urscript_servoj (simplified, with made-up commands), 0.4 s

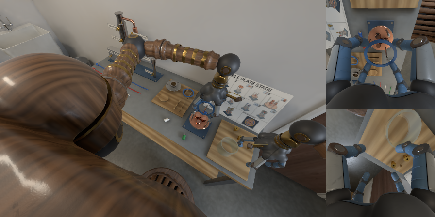R joints 62 80 -101 130 75 -88 75, 511 -238 959, 0 0 -100, 100 -10 0, 118, tips 0 -69 179, 68 0 179, 0 68 179, -68 0 179. L joints 39 85 -90 121 85 -93 130, 561 89 1047, 0 0 -100, -65 -76 0, 97, tips 0 58 179, 58 1 179, 0 -58 179, -58 0 179. Torso joints 377. Camera 94 43 1610, 45 35 -82, 61 -79 0
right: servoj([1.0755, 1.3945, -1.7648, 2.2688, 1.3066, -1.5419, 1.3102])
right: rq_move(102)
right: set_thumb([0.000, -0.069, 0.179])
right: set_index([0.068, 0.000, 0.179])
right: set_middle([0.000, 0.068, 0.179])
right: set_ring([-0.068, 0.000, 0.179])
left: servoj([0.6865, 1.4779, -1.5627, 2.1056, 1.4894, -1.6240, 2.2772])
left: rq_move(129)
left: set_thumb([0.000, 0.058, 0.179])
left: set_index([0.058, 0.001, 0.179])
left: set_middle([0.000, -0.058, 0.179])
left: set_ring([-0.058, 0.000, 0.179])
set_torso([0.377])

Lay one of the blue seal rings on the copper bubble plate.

right: servoj([1.0757, 1.3952, -1.7637, 2.2701, 1.3075, -1.5425, 1.3110])
right: rq_move(101)
right: set_middle([0.000, 0.069, 0.179])
right: set_ring([-0.069, 0.000, 0.179])
left: servoj([0.6909, 1.4601, -1.6025, 2.1023, 1.4541, -1.5957, 2.2723])
left: rq_move(148)
left: set_thumb([0.000, 0.053, 0.178])
left: set_index([0.050, -0.001, 0.177])
left: set_middle([0.000, -0.050, 0.177])
left: set_ring([-0.051, 0.000, 0.177])
